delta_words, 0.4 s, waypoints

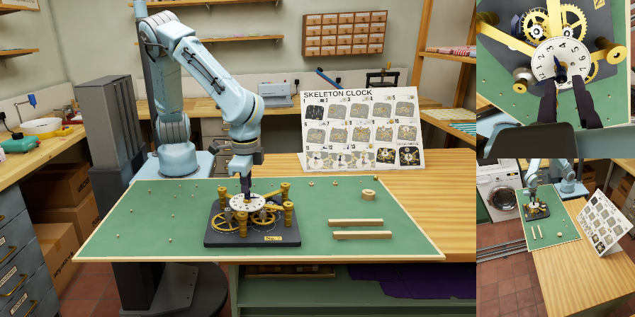R 7 358 706, 2 100 0, -29 0 -96, 21. Base. Camera 482, -2 38 93, 100 5 0

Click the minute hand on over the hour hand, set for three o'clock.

R left 1 down 3 near 4 tipleft 1 close 12 B500500500
